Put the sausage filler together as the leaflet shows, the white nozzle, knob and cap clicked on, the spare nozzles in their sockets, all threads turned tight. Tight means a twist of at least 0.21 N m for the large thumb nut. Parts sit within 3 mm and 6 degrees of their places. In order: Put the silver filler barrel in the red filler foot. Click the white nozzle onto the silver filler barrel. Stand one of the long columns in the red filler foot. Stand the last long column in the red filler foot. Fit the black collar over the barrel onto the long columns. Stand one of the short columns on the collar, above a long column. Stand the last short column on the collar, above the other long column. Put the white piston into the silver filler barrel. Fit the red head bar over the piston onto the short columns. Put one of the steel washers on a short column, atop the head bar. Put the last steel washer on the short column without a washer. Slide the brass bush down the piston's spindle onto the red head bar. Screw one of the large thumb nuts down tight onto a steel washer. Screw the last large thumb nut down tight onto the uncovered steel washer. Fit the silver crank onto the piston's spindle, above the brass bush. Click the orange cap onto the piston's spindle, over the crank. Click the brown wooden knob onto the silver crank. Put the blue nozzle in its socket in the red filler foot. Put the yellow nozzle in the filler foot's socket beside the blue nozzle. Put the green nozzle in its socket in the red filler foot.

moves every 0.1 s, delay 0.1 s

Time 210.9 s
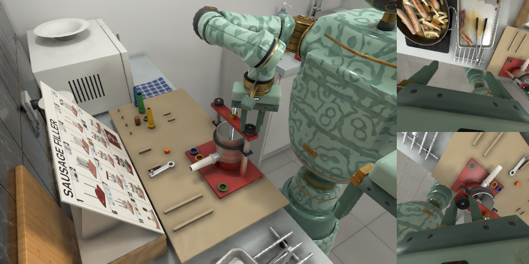C542 R533617379500600500408500538028e505571446 L557584284500600500450500587110e626547288

R501501501499556500500
R501501501500557500500e498516498
R501501501500557499500
R501501501499557499500
R501501501499557499500
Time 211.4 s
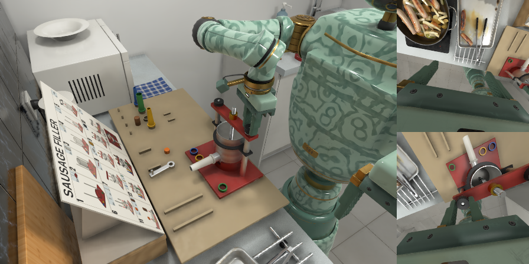C542 R533617379499600500488500599028e505578445 L557584284500600500450500587110e626547288

R501501501499556499500
R501501501499557499500
R501501501499557499500
R501501501499557500500e500506499
R501501501499557500500
